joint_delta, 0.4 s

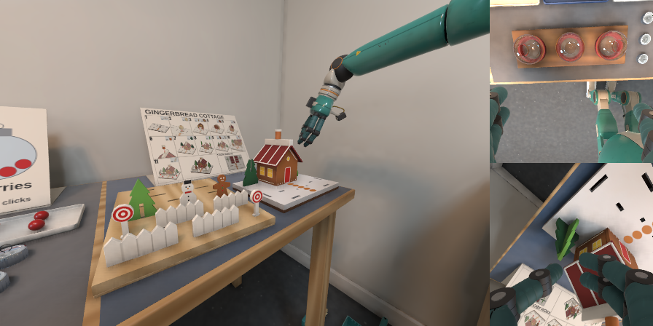R joints 91 112 -68 83 -56 65 29, 526 -539 150, 36 22 -90, -77 62 -16, 17, tips 0 -18 146, 12 16 147, -12 16 146. L joints 127 104 -57 120 -55 113 -35, 355 323 296, 0 0 -100, 0 -100 0, 126, tips 0 75 145, 12 -74 147, -12 -74 147. Torso joints 354. Base. Head -34 10. Camera 168 -52 171, 81 -55 -18, -56 -83 0

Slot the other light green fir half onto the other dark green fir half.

R564475606565379643682501t500500500i500500499m500500500 B500500500 E499501
